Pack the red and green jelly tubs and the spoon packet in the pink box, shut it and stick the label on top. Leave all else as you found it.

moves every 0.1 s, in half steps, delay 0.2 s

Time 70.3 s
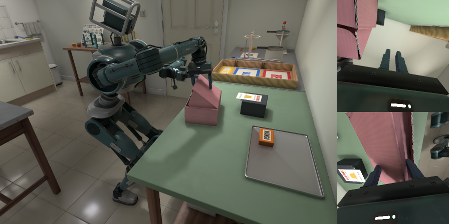C529 R540603483520598494407521531069e483550429 L544600526596509474526501597016e519601610

R492524501499500496500
R490520503505500511500
R492516501506500515500
hold
hold
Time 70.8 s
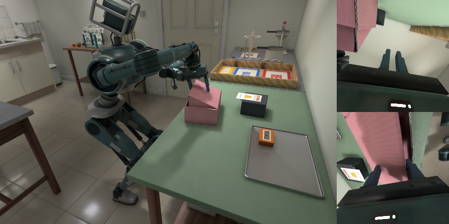C529 R538606484524597493408525530070e482551427 L544600526596509474526501597016e519601610

hold
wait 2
R496506501502500512523 L514498498493502507510
R492506503507500521500 L531498498484504514500
R487506504510500530500 L540498500479504519500
R486506502509498534500e512508512 L543494498477506523500
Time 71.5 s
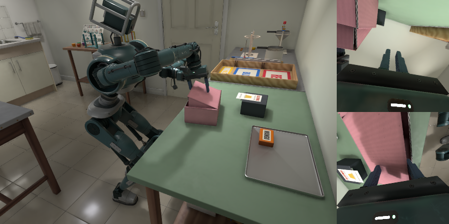C529 R538606484519598494407520530078e483552428 L546599526596511473527506596022e518601613

R488508502510498532500 L545492498474506525500
R490512503508500527500 L543494498474506525500
R492516501505500519500 L539496494476506525500e495488521
R496516499503500510500 L540498492476506525500e496490514
R498516498501500506500 L536498485475506523500e497498510
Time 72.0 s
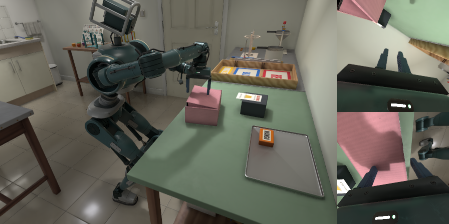C529 R535608485494600502405493530093e486554431 L557598525590525464527534590026e516598619

R498514498 L533500482474506525500e499498504
R498512498 L529502478474506525500
R496514499 L530502476475506523500
R488514502 L526506471475508523500
R475512506 L525508469474508525500
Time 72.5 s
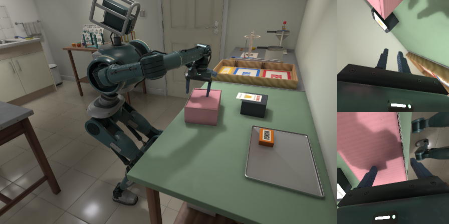C529 R534609485492600502405492530092e487555431 L567598520580535452521560577026e516599619

R469512506 L523508465476506525500
R469508506 L521508465476506525500
R479496503 L520510462474506525500
R492478497 L520508462475506523500e505508479
R500464470502500502500 L518510460475506523500e505508477
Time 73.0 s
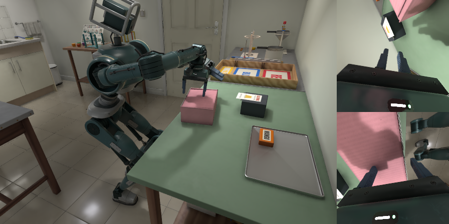C529 R528609487492600502405492530092e485555429 L573600511568539438508580559026e517602614

R502462442500500498500 L516508460474506525500e506508473
R503472420499500494500 L516508460476506525500
R503482411497500493500e454496455 L518506462477506523500
R503488411497500493500e455500459 L515508466479506519500
R504490418499500494500e459504464 L512506473484504516500
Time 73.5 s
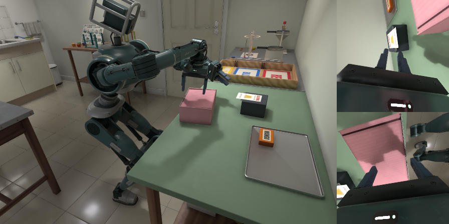C529 R529602473494600502405494530092e476553421 L578602500555537425490592538026e519604606

R501492437499500496500 L508504487491502509500
R500494458 L503500496
R501498482
R501500494
hold
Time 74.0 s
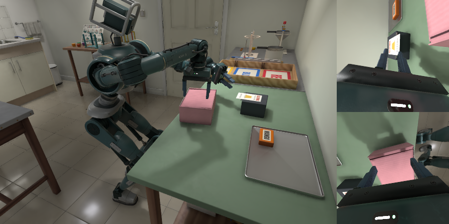C529 R529599456498600500405498530092e469554414 L580603495550534420482594529026e519605604

hold
L503516490
L509532481
L514542474500498500500
L516542472
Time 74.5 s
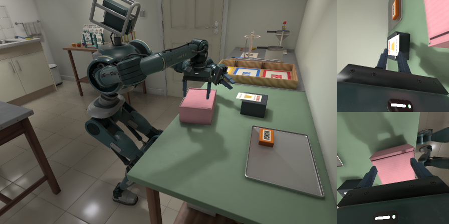C529 R529599456498600500405498530092e469554414 L581606493550534420482594529026e519606601

L514526472
L514510476
L513498480
L513496482
hold
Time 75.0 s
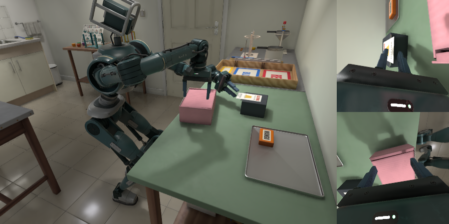C529 R529599456498600500405498530092e469554414 L585612486550534421482594529026e520608594

L503500496
L500500500
hold
R500500500500500498460 L500500500500500502474
R500500500500500498460 L502500498
R500500500500500500460 L503498496
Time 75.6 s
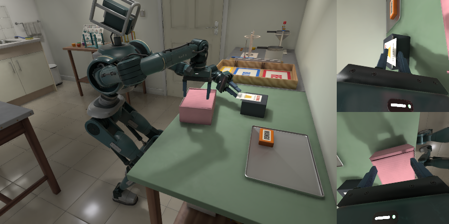C529 R529600456498600500405498530092e469554414 L586611485550534421482594529022e520607592

R500500500500500500460 L503498496
R500500500500500500460
R500500500500500500460 L500502498
R500502500500500500460 L500500500e504490503
R500502500500500500460 L500486502
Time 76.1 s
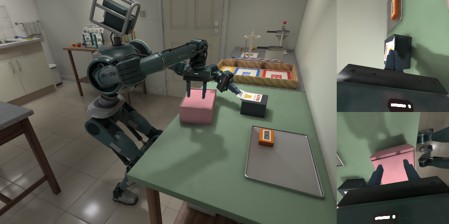C529 R529599456499600500405499530048e469554414 L587610484550534420482594528000e520607591

R500500498500500500468 L497470504
L491458505500504502500
L485456504498510502500
L477458503498520500500
L467462501496528499500
